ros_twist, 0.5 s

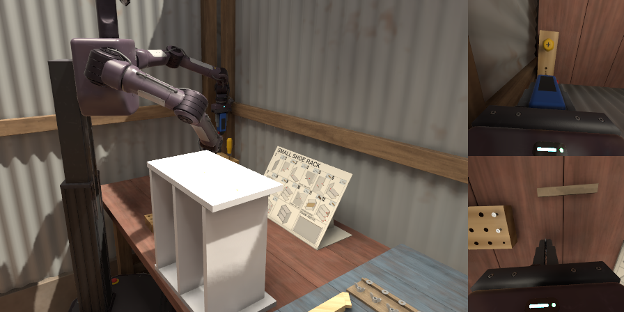R 409 -53 54, 0 0 -100, 88 47 0, 2. L 526 562 261, 0 0 -100, -90 -45 0, 42. Base. Camera 340 -1402 711, 13 94 -31, 99 -13 1

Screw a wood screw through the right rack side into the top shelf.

right_twist: {linear: {x: 0.004, y: 0.042, z: 0.100}, angular: {x: 0.45, y: -0.25, z: 0.78}}
right_gripper: {position: 0.000}
left_twist: {linear: {x: -0.029, y: -0.124, z: 0.189}, angular: {x: 0.01, y: -0.01, z: 0.05}}
left_gripper: {position: 0.032}
cmd_vel: {linear: {x: 0.000, y: 0.000}, angular: {z: 0.000}}
